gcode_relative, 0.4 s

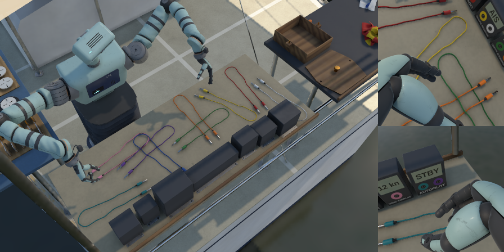R 550 -277 186, 25 70 -67, 74 -58 -33, 18, tips 13 18 104, 13 59 105, 5 37 62. L 438 421 218, 56 -66 -50, -17 -68 71, 81, tips 13 10 103, 18 -89 104, 3 -90 105. Base. Camera 1364 -317 1628, -45 30 -84, 60 80 -3

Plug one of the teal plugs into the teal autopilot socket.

T1 G91 G1 X37.3 Y53.2 Z-53.1 A-5.7 B-7.2 C13.9 S18.6
T2 G91 G1 X0.1 Y0.3 Z-0.2
